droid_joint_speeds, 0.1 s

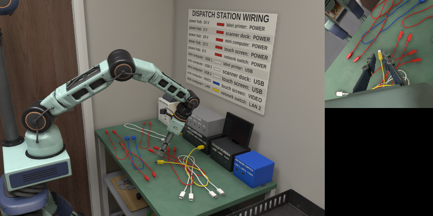R joints 27 53 24 77 -8 75 -147, 519 -61 74, -34 25 -91, 61 79 -1, 25. Torso joints 341. Base. Camera -63 -1112 730, 45 82 -35, 88 -48 1

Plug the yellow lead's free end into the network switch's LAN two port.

[0.01, 0.07, -0.02, 0.00, 0.01, -0.08, 0.04, 0.82, -0.001, 0.000, 0.000, 0.00]
